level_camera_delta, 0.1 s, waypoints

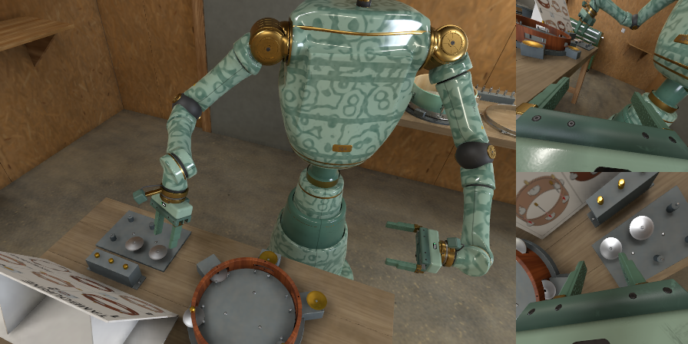R -220 678 549, -22 94 -27, -74 2 68, 57. L 398 705 568, -96 7 28, 27 -15 95, 110. Base. Camera 1590, 2 63 77, 100 -4 0

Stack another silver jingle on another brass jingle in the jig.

R412516518488489512500 L500500500 B500500500
